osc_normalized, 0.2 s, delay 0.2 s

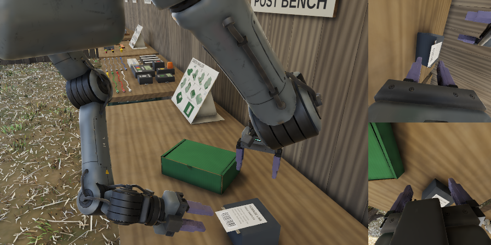R 481 -159 143, 0 0 -100, 30 -95 0, 94. L 254 -145 97, 78 -45 -42, 36 -22 91, 40. Base. Camera -182 -503 611, 66 63 -40, 69 -73 -2

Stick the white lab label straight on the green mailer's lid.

[0.000, 0.000, 0.000, 0.000, 0.000, 0.000, -0.99, 0.122, -0.077, -0.028, -0.006, 0.008, 0.000, 0.15, 0.000, 0.000, 0.000]
